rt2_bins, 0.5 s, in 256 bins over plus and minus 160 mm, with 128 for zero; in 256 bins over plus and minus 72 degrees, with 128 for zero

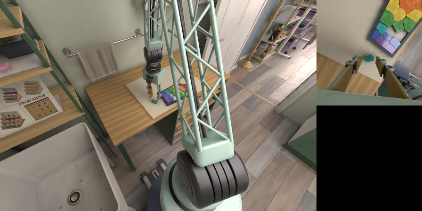R 592 -219 73, 0 -1 -100, -94 -33 0, 56. Base. Camera 41 164 784, 50 -38 -77, -60 -80 0

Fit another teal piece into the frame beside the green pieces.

0 127 133 122 128 128 129 173 128 128 128
